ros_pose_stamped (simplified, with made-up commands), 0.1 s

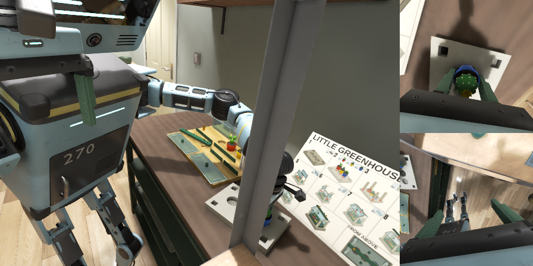R 367 -228 466, 0 0 -100, 0 -100 0, 110. L 609 224 50, 1 0 -100, -25 -97 -1, 51. Base. Camera 657 -350 600, -43 79 -44, 86 50 7
right_pose: {position: {x: 0.3668, y: -0.2280, z: 0.4664}, orientation: {x: 1.000, y: 0.000, z: 0.000, w: 0.000}}
right_gripper: {position: 0.1100}
left_pose: {position: {x: 0.6085, y: 0.2239, z: 0.0497}, orientation: {x: -0.992, y: 0.126, z: -0.006, w: 0.003}}
left_gripper: {position: 0.0511}
base: {forward: 0.0000, left: 0.0000, turn_left: 0.000}

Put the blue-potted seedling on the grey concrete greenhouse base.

right_pose: {position: {x: 0.3667, y: -0.2280, z: 0.4666}, orientation: {x: 1.000, y: 0.000, z: 0.000, w: 0.000}}
left_pose: {position: {x: 0.6083, y: 0.2239, z: 0.0497}, orientation: {x: -0.992, y: 0.126, z: -0.006, w: 0.003}}
left_gripper: {position: 0.0620}
